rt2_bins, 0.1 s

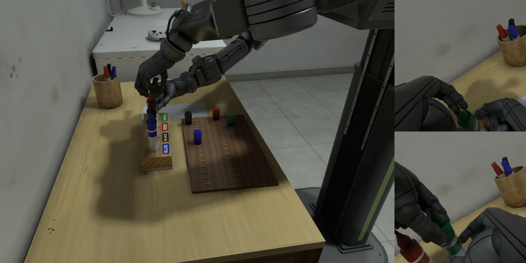R 563 -38 828, 47 82 -34, 87 -50 0, 8, tips 14 25 104, 13 52 106, 6 38 53, -8 36 47, -19 35 43. L 562 -37 872, 2 -14 -99, -100 -8 -1, 26, tips 13 -20 105, 20 -58 105, 6 -58 105, -8 -34 54, -18 -33 48. Base. Camera 555 682 1195, -13 -83 -54, -99 16 -1

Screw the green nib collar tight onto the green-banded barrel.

0 128 128 128 128 128 128 255 128 128 128 128 128 128 128 128 128 128 128 128 128 128 128 128 128 128 128 128 128 174 128 128 128 128 128 128 128 128 128 128 128 128 128 128 129 128 128 128
